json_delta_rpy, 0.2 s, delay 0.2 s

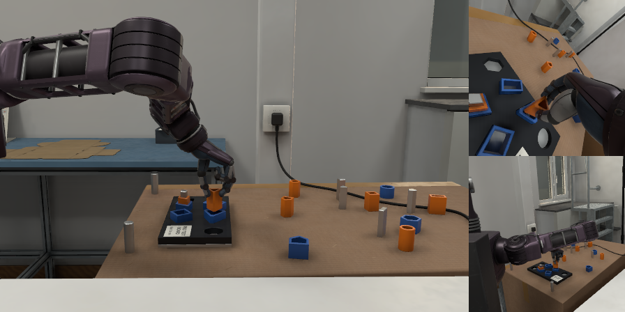R 454 -287 84, 1 0 -100, 92 -39 1, 20, tips 12 21 105, 20 57 106, 6 49 105, -9 35 50, -18 34 45. Base. Camera -108 -931 321, 68 71 -19, 72 -69 1

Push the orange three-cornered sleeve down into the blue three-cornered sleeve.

{"arm": {"position": {"x": -0.6, "y": -0.1, "z": -2.4}, "rotation": {"roll": 0.5, "pitch": 0.3, "yaw": -1.9}, "grip": 0.05}}
